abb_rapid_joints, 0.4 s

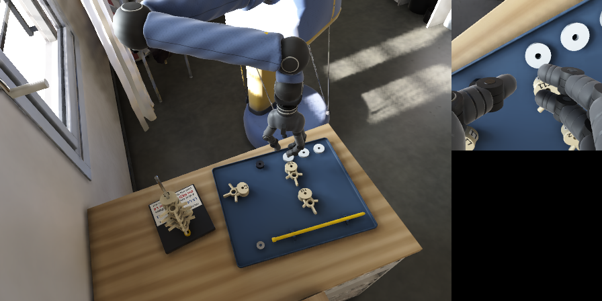R joints 43 104 -43 130 -84 6 95, 410 -635 86, 1 -3 -100, 91 42 0, 21, tips 0 -22 177, 15 21 178, -15 21 178. Torso joints 504. Base. Camera 742 -1153 935, -46 37 -81, 74 67 -11
MoveAbsJ [42.6,104.3,-43.4,129.7,-83.6,5.9,95.5], vmax, fine, tool0;
g_MoveTo 20.8;
Set_thumb [0.0,-22.4,176.6];
Set_index [15.2,20.9,178.3];
Set_middle [-15.2,20.7,178.1];
Set_torso [503.6];
Set_base [0.0,0.0,0.0];

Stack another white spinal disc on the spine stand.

MoveAbsJ [38.5,102.6,-39.8,130.2,-83.0,6.3,100.0], vmax, fine, tool0;
g_MoveTo 21.3;
Set_thumb [0.0,-22.4,176.5];
Set_index [15.2,20.5,178.2];
Set_middle [-15.2,20.4,178.1];
Set_base [0.1,0.0,0.0];
